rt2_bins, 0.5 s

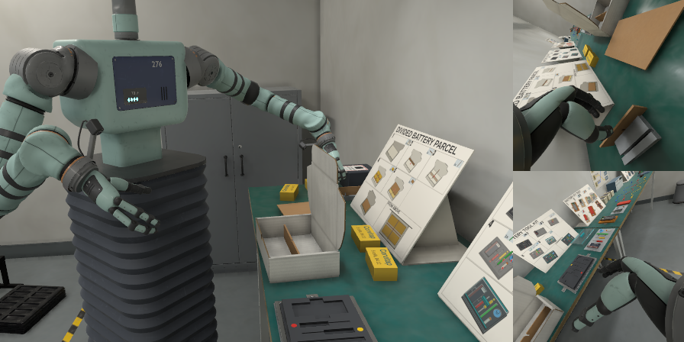R 410 -248 226, 27 84 -47, 81 -47 -36, 81, tips 13 -10 103, 18 89 104, 3 90 105. L 329 559 86, 24 24 -94, -74 67 -2, 26, tips 13 -20 104, 18 -59 105, 3 -59 105. Base. Camera 1018 -649 463, -64 73 -25, 76 65 -4

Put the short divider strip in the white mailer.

0 128 128 128 128 128 128 0 128 128 128 128 128 128 128 128 128 128 129 116 128 128 128 195 128 125 128 128 132 128 128 132 128 128 128 128
